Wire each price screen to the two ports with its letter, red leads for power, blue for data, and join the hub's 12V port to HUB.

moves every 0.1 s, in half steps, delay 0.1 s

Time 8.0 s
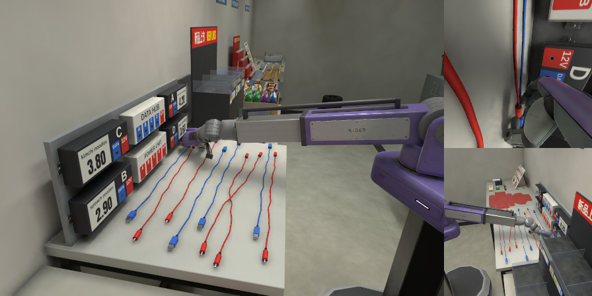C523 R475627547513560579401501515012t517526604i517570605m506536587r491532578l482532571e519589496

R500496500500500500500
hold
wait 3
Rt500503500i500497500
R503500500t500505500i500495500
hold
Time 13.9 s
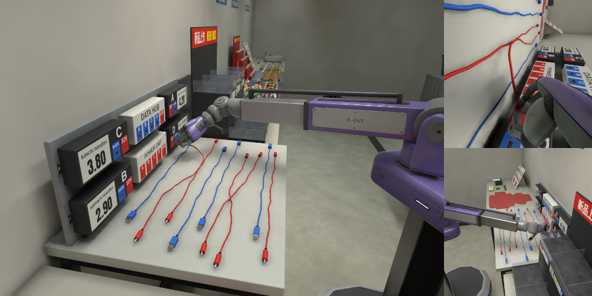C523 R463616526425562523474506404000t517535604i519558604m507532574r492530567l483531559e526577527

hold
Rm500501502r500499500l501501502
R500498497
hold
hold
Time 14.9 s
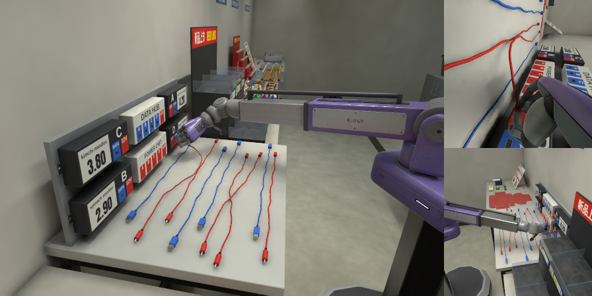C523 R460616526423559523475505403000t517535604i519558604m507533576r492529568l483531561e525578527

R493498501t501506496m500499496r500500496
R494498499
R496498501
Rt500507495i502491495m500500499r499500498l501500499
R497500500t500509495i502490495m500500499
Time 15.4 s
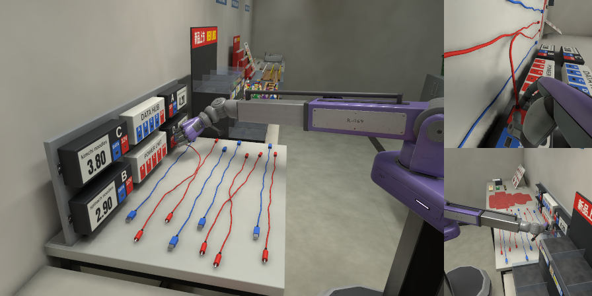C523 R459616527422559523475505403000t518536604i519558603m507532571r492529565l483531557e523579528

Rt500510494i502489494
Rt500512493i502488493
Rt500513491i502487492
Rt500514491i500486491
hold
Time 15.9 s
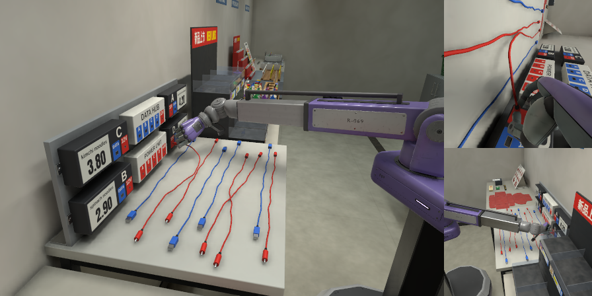C523 R459616527422559523475505403000t518536604i519557603m507532570r492529564l483531557e523579528

Rt501514490
Rt501515490
R496498498t502522483i504480484l501500501
R493498498t503526479i505477480
R490500500t503527478i505477479
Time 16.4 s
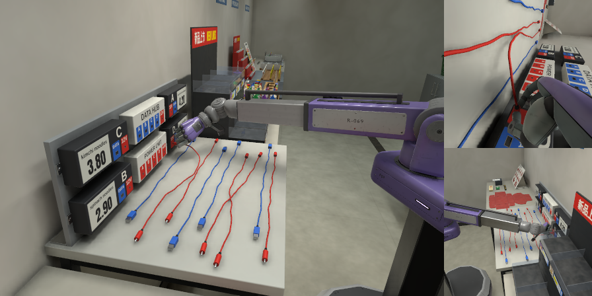C523 R458616527422559523475505403000t519536605i519556603m507532570r492529564l483531557e522579528

R489500499t503527477
R488500502i506477480
R486502501
hold
hold
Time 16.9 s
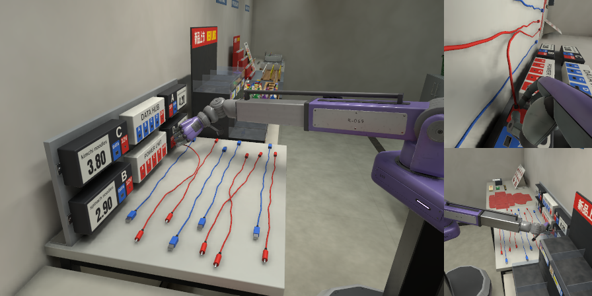C523 R457615527422558523475505403000t520536605i519556603m507532570r492529564l483531557e521579529

hold
R488502502
R487502503t501527475i506477481
hold
R488504502
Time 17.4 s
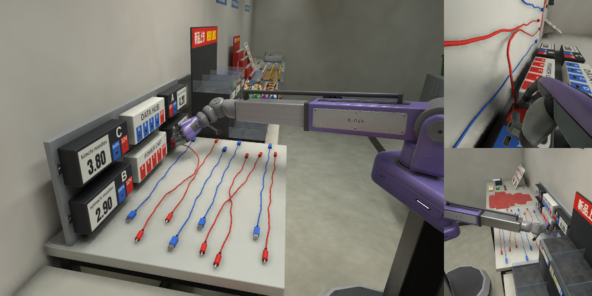C523 R457615527422559523475505403000t520536605i519556603m507532570r492529564l483531557e521579529

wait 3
R486504501
R484504502
Rt501527477i506477479
R494504502
R503502500t500522484i504481485r500500499
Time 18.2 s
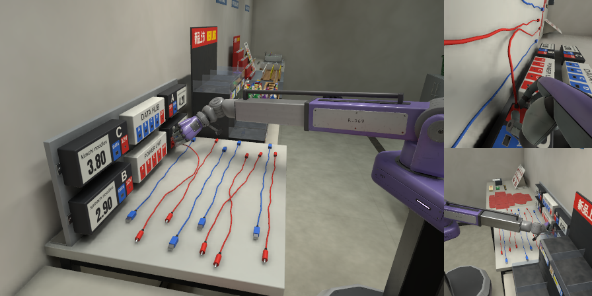C523 R456615527422559523475505403000t521536605i519556603m507532570r492529564l483531557e520579529

R506500501t500508495i502493496l501500500
R507498499t501500500i500501500r499500500l499500500
Rt501499499r499500500l499500500
Rt500499499i499500500r499500500l500500501
Rt500499499i499500500r501500500l501500500
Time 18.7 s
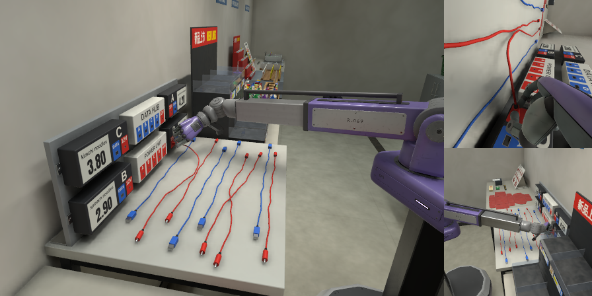C523 R457615527422559523475505403000t521535606i519559604m507532570r491529564l482531557e521579529

R506492498t500498499
R522472495499504496500t500495500i499505500m500500502r500500501l501500501
R540450489497512490500t499492500i499509500m500501507r499501505l501499505
R553448476494518482500t497496500i499507501m500501506r499501506l501499508
R553458461491524476500t497499499m499503511l500501507
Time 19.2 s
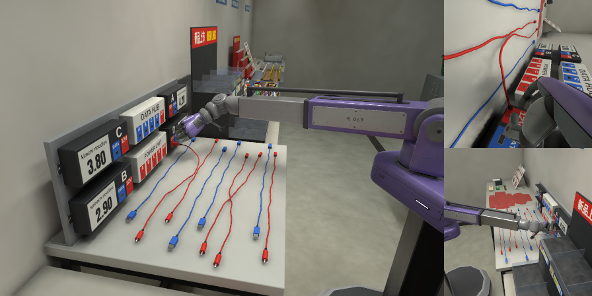C523 R463609525426563526471505405006t521528605i518565604m507533574r492529567l483530559e527570524

R532476441490528475500m499502506r500500506l500501505
R508488423489528476500m499502506r500500505
R490498411487528474500m500501503l500501502
R487500406484528474500m500501503r500501503l500501502
R487500406484528477500m500501503r500502503l500501505
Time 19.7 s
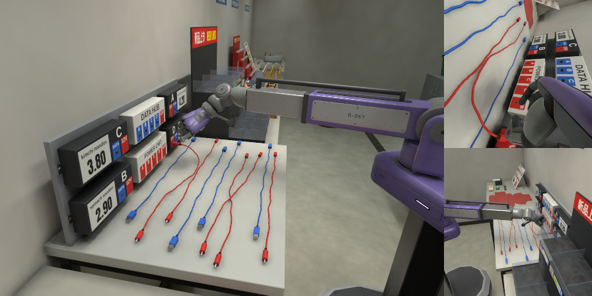C523 R468606508449580533450504414007t518529604i518567605m506535583r492530576l482531566e526562503

R488500407483526478500m500501503l500501505
R488500410483526478500
R488500410480528478500m500501502
R486500409478528479500
R488500407479528481500
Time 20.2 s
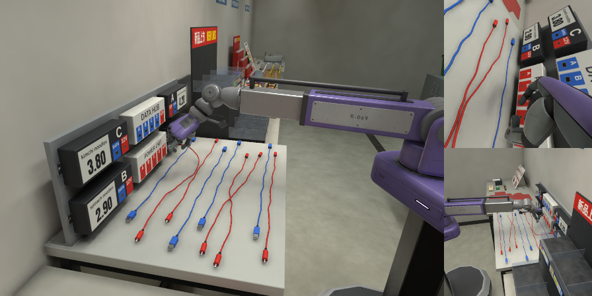C523 R465607485474592529431504428008t518529604i518567605m506536586r492532579l482532570e517558483

R488500407478528482500
R489500409476528483500
R488500410475526484500
R488500410476526486500
R488500407474528487500
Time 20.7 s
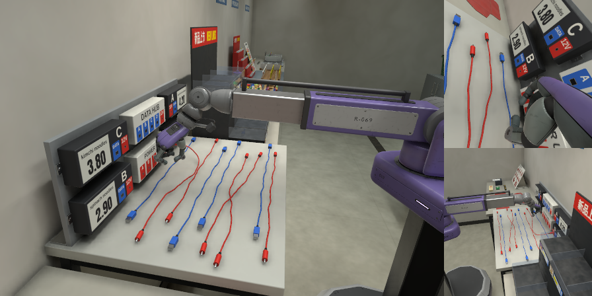C523 R462608461495599514416503445008t518529604i518567605m506536587r492532579l482532570e510557466

R489500409474528487500
R489500409473528488500
R489500409471526490500
R488500407471526492500
R489500412472526494500
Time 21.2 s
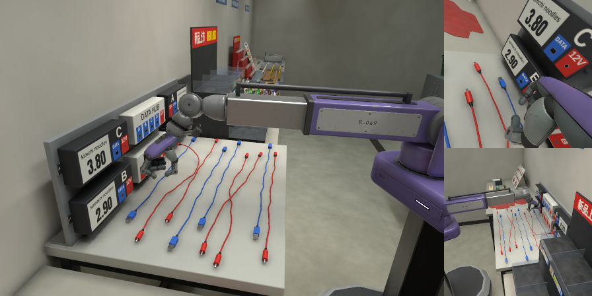C523 R459608437506599491406503466008t518529604i518567605m506536587r492532579l482532570e506559451

R489504409472528494500
R489512412472528494500
R490528416471528495500
R492540422470526498500
R493546437474522500500
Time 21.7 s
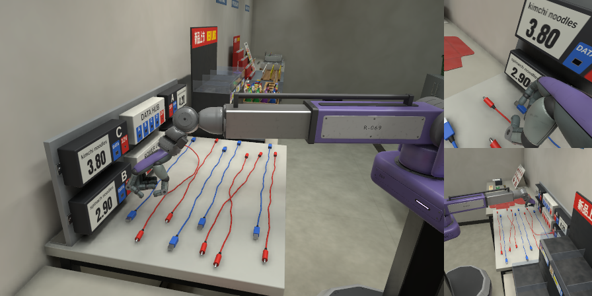C523 R456612414506594466401503489008t518529604i518567605m506536587r492532579l482532570e506567437

R496546453480518501500
R499528476
R501510492496504501500
hold
hold
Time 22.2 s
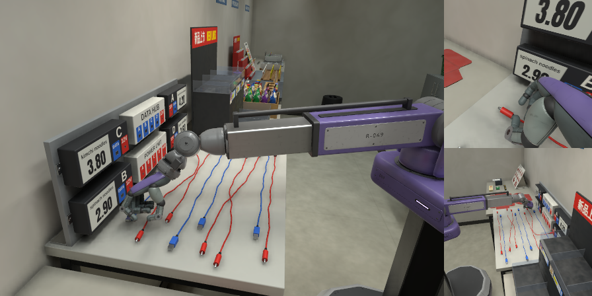C523 R455620405502589455400502500008t518529604i518567605m506536587r492532579l482532570e507574432

hold
hold
hold
R502496503
hold
R502498503
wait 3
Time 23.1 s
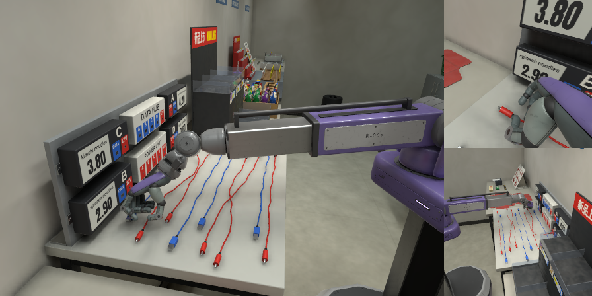C523 R455620405502589455400502500008t518529604i518567605m506536587r492532579l482532570e507574433

R499516486500496500500
R497532474500492500500
R496540472
R498536481500496500500
R500522490
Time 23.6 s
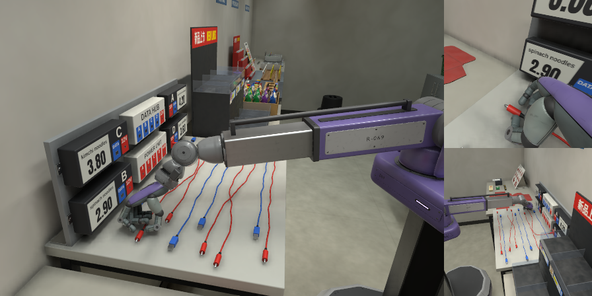C523 R454627400504589455400502496008t518529604i518567605m506536587r492532579l482532570e505580430

hold
hold
Rt499504500i500497500
R503500500t499505500i500496500
Rt500505500
Ri500496500
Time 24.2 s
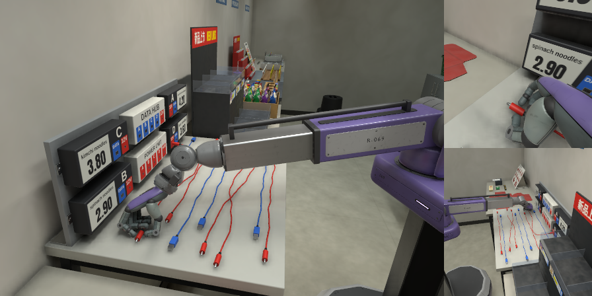C523 R454628400504589455400502495003t517532604i518563604m506536587r492532579l482532570e505581429

Ri501496500
Rt500502500i501496500
Rt500502500i500500501
Rt500500499i500499499m500500499r500500499
Rt500502498i500496498m500499497r500499496l501500498
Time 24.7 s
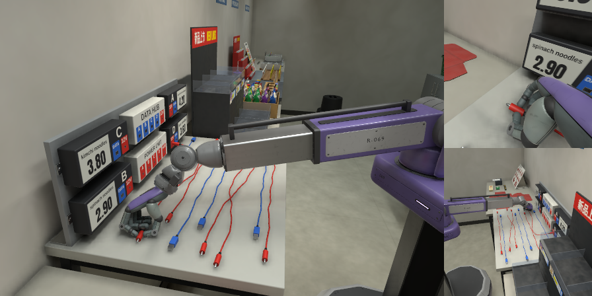C523 R454628400504589455400502495000t518535604i519560605m506536587r492532579l482532570e505581429

Rt500504497i501494496m500498496l501499496
Rt500504498i501495498m500498496r500499496
Rt500503499m500498496r500499496l501499496
R501498502t500502500i501497499m500498496r500499496l501499496
Rm500499496r500499496
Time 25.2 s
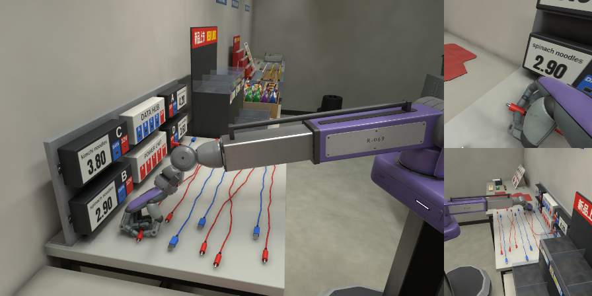C523 R454629400504589455400502495000t518535603i519559604m506534582r492531575l483531566e505581429

Rm500499496r500499496l501500497
Rr500499496
hold
hold
R501472502500506500500
R502442506500512500500
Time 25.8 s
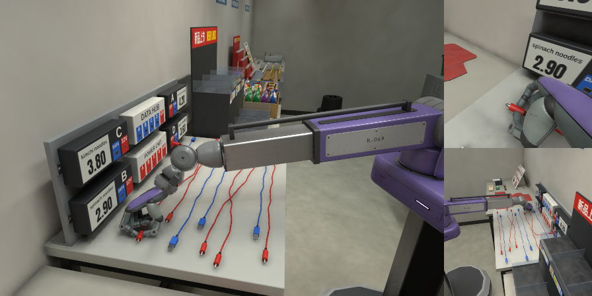C523 R454628400504589455400502496000t518536604i520559604m506533577r492529570l483531561e505580429

R506424521500520500500
R509422537500528500500
R511432553500534500500t500502498i500496498m500500499l500500501
R512440560500536500500t500503498m500500498r500500498
R511448565500538500500i500495497m500500497r500500497l500500499
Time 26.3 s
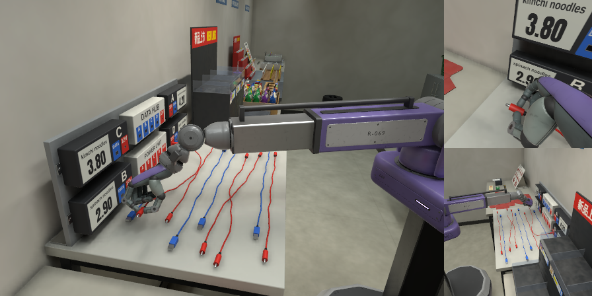C523 R455611408494589455402503518000t518536604i519559604m506533577r492529569l483531561e512565431

R512452567502540499500t501504498i501494497m500500496r500500496l501500498
R512462570502540499500t501504497i501494496m500500496l501500497
R512470573500540500500t501505497i501493496m500500496r500500496
R513480574500538500500
R514486576502538499500r500500497l500500499
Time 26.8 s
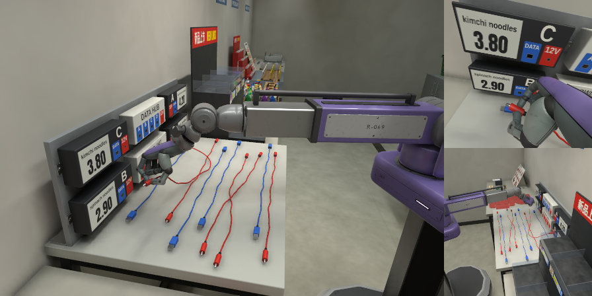C523 R457601425480589459413503550000t518536604i519558604m507533571r492529566l483531558e519558436

R515496580502538499500
R515502583502540499500
R515506583500540497500
R515508583500540497500
R515508583500540500500
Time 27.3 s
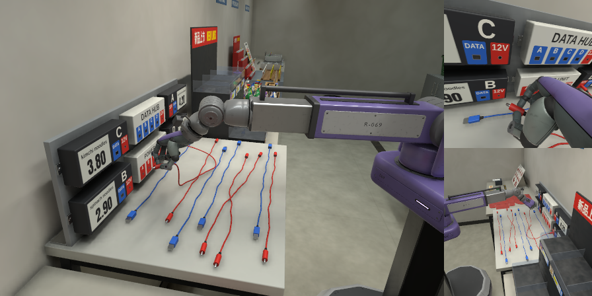C523 R460601445469589468435504576000t518536604i519558604m507533570r492529564l483531557e522557443

R515508580500538500500
R515508580502538499500
R513508581502540499500
R509510579502540499500
R508514578499538498500
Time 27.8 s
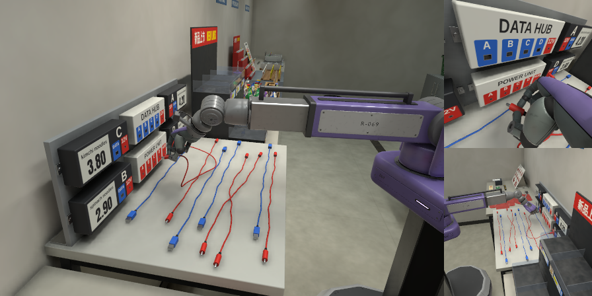C523 R463603466460589480464504593000t518536604i519558604m507533570r492529564l483531557e521559451

R501522576499540498500
R493530572502540499500
R482538568502538499500
R477544561500538500500
R477544551500534500500t500504498i501495497
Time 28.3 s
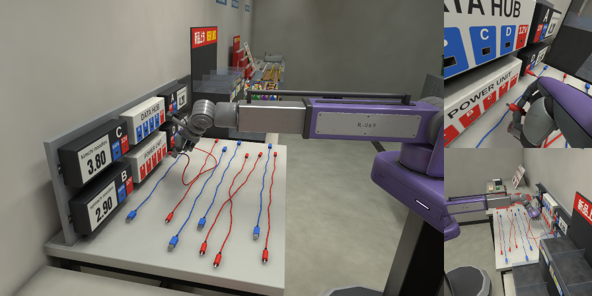C523 R461611485456590494498505600000t518536604i519558604m507533570r492529564l483531557e511566458

R480538539502526499500t500505497i501494496
R487520523502514499500t500504497i501494497
Rt500502498i501496498
Rt500501499i501497499m500500502r499501500l501500503
R502498499m500500504r499501502l501500504
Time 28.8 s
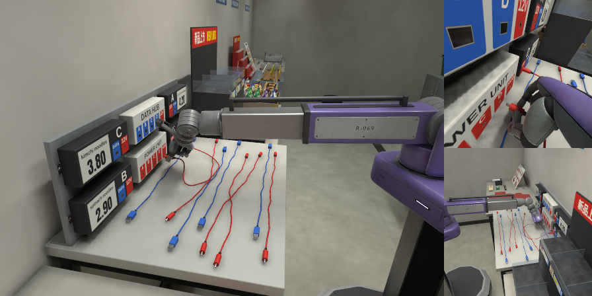C523 R458617492456590501513505599000t518536604i519559604m507533570r492529564l483531557e504571460

Rm500500505l501500504
Ri500496498r500500502l501501504
hold
R502498499
hold
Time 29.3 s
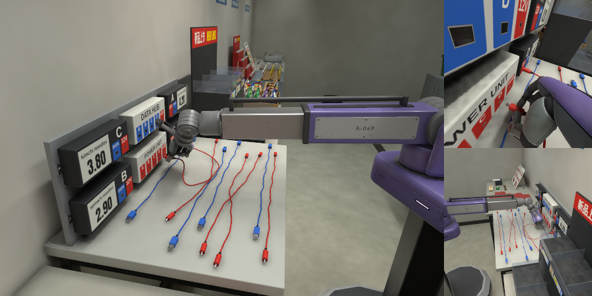C523 R457617492456590501513505599000t518536604i519559604m507533575r492529568l483531561e504571460

hold
hold
R492498503499498498500t499503498i501494497
R484498505498496497500t500505497i502493495m500500498r500500497l501500499
R484498505498496497500t500506497i502492495m500500497r500500496l500500498
R488498504m500500496l500500497
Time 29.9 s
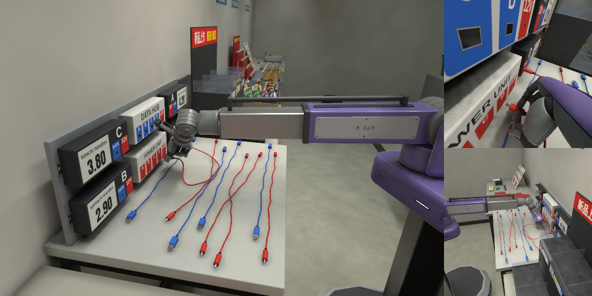C523 R455617493457590500511506599000t518536604i519558604m507533575r492529568l483531560e501570461

R493498501m500500497r499500496
R496498501
R496498501
R496498501t501507496i501492496m500500499l501500500
Rt501509495i501491495
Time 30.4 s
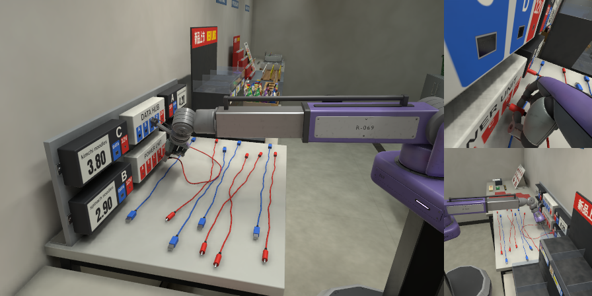C523 R454617493458591499511506599000t518536604i520558603m507533571r492529565l482531557e500570462

Rt501510494i501490494r500500498
Rt502512493i502489493
Rt502513492i502488493
Rt503514491i503487492
R497500500t503521485i504481486r500500499l501500501
